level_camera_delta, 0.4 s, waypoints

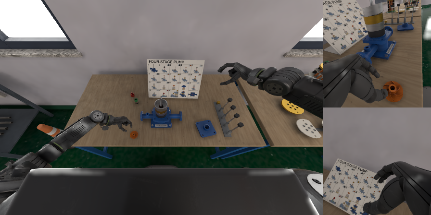R 281 346 393, -50 81 30, 0 -34 94, 53, tips 13 6 104, 20 72 105, 6 72 105, -8 34 56, -18 33 50. L -218 665 265, 36 87 -35, -71 0 -71, 17, tips 13 -19 104, 13 -60 105, 6 -36 62, -8 -34 56, -18 -33 50. Base. Head 0 57. Camera 1536, 0 84 54, 100 0 0

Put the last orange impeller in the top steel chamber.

R499500500500500500501t500500500i500500500m500500500r500500499l500500500 L522553483500500500501t500500500i500499500m500500500r500500500l501501500 B500500500
